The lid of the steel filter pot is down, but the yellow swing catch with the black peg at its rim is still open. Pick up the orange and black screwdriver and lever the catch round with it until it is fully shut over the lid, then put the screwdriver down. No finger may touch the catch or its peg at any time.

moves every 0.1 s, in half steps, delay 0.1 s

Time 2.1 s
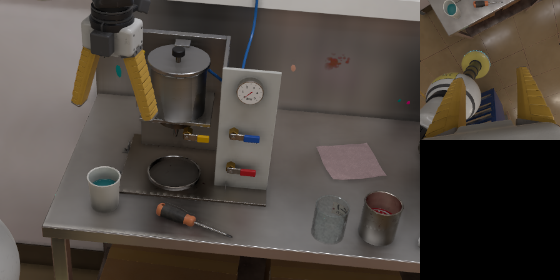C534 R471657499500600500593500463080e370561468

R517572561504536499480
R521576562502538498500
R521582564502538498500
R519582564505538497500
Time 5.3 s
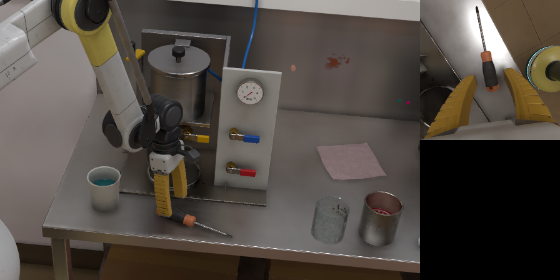C534 R496773575512599494458500409061e451627539

R507548497500500500460
R504534499500498500460
R502518498500498500460
R502506500500500500463
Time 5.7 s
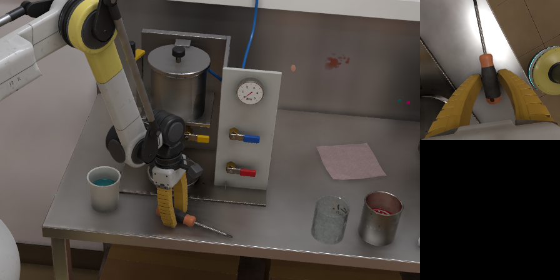C534 R497780574512599494459500409030e452634540

hold
hold
hold
hold
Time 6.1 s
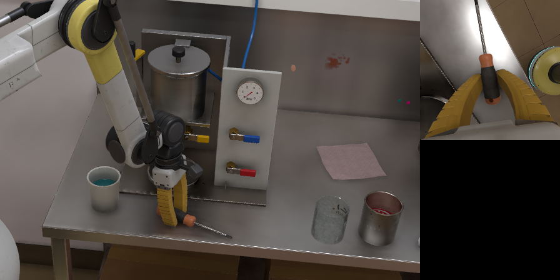C534 R497780574512599494458500409030e452634540

hold
hold
hold
R502486500
R500464500
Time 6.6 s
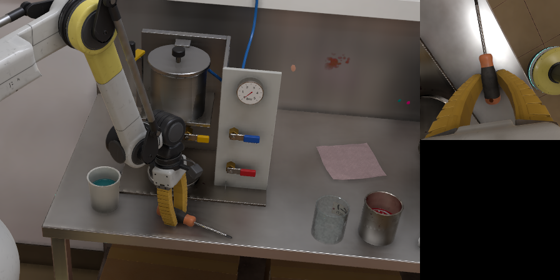C534 R497779574512599494458500409029e452633540

R496434499500498500500
R492410500500496500500
R486398499500492500500
R480392500500488500500
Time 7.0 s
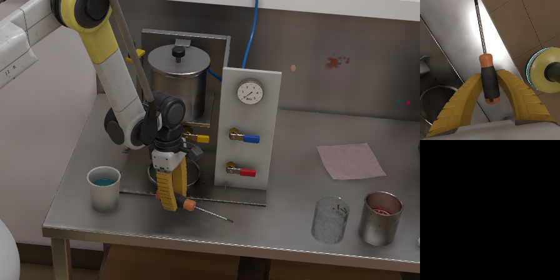C534 R496762574512599495461500408029e449618536

R472394498500484500500
R464396498500478500500
R456402496500472500500
R447408497500468500500
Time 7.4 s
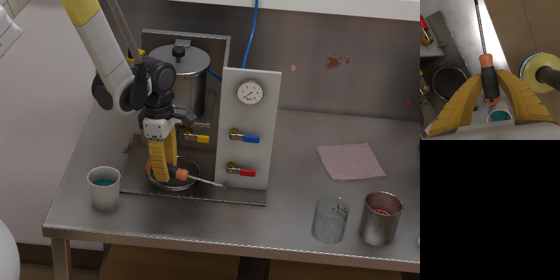C534 R487738574513599497479500402029e439598530

R439416497500464502500
R437430498500462502500
R441442499502462502500
R441452497502462502500
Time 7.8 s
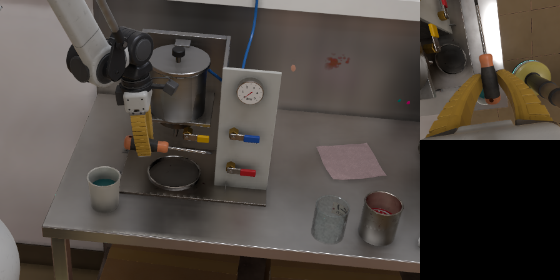C534 R474723573512599501507500400029e428583523

R441456497499462504500
R441460499500462502500
R442464502500464502500
R442466502500464502500
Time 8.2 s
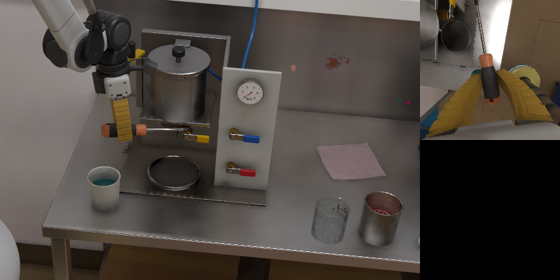C534 R463716573510599503530500405029e419575517

R442466502499462504500
R447468501499462504500
R450468503500462502500
R452466504500464502500
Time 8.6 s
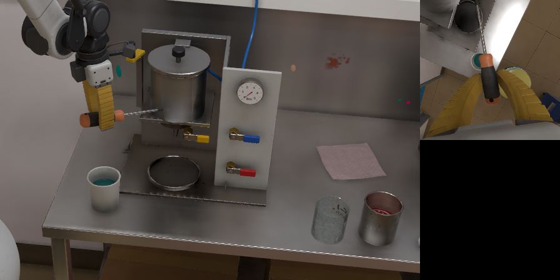C534 R450708574507600505559500419029e411570511

R454464506498464502500
R457464507498462502500
R465464509500462502500
R471464510499462504500
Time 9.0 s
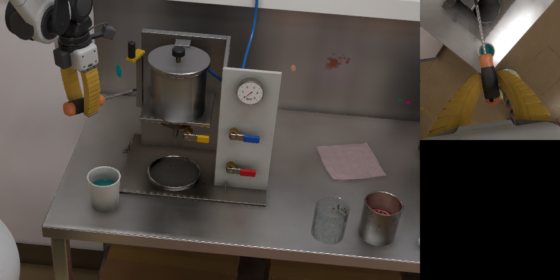C534 R442701575505600505577499436029e405566505

R479464512497462503500
R489468514498464502500
R502468519498462502500
R514468519498462502500
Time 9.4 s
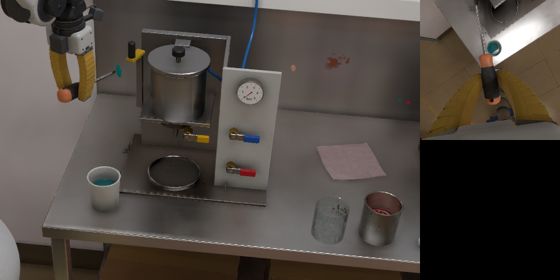C534 R440694578502600504591500460029e402564502

R528470521498462502500
R540474523498464500500
R553476528498464500500
R562478534498462500500
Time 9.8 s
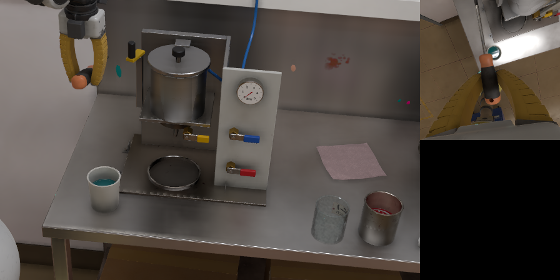C534 R448688583500600502599500486029e405565503

R568482544498464500500
R569484550498468500500
R549490548498480498500
R528494539500488498500
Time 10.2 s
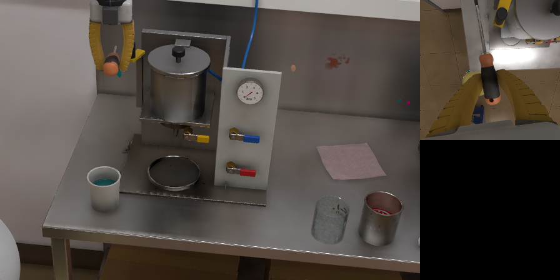C534 R461684593499600500600501509029e412570511

R507498522
R500498508
hold
hold
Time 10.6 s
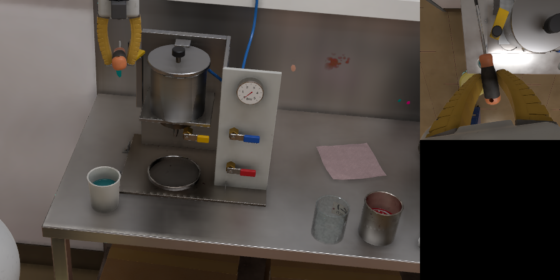C534 R462684596500600500599500511029e412571513

R510502500
R522502503
R530502503500494500500
R533502499500490500500
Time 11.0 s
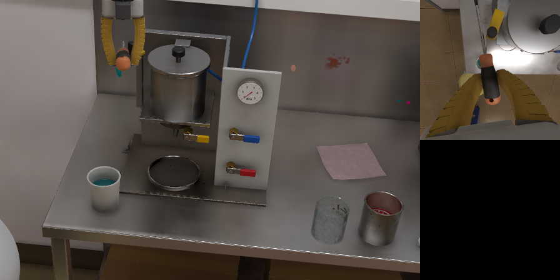C534 R467685596499600500599501514029e414572514

R533500497500486498500
R537500498500484498500
R541500501500484498500
R540500503500482500500
